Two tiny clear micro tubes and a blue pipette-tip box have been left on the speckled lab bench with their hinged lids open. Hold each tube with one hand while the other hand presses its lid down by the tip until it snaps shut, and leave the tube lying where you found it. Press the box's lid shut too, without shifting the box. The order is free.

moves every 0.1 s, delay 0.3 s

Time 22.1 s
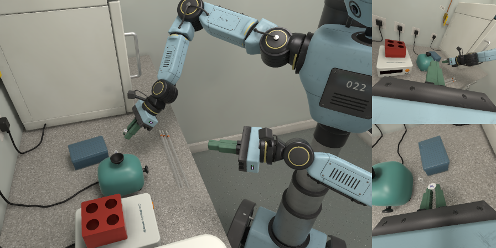C539 R444674449434571475465500594009e506586514 L514630392405514528526486596000e633633347

R496513498e501520501 L503499500e501500500
R498510499e502515501
R499507499e502512502 L501500500e500501500
R500504500e502507502
hold
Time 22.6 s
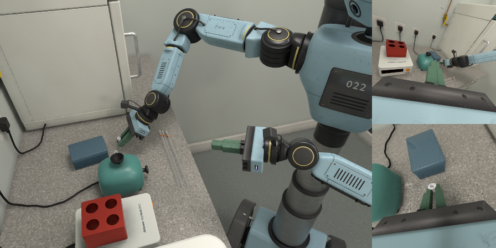C539 R437684449433571477468500595009e503596511 L516629391405514528526486596000e635633346

hold
L500501499
hold
R500502500
R500503500e501505500
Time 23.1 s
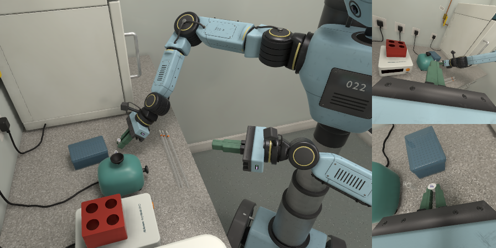C539 R437685449433571477468500595009e503599511 L516629391405514528526486595000e635634346

R500504500e502506502
R500503500e503507503
R500503500e502506502
R500503500e501507500
R500504500e501506500
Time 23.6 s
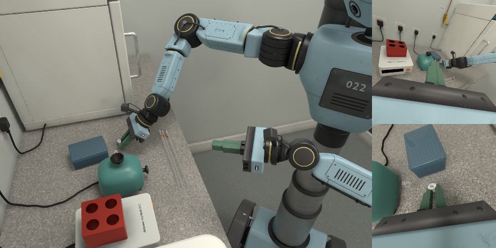C539 R437686449433571477468500595009e503600511 L516629391405514528526486595000e635634346

R500500500
hold
hold
hold
hold
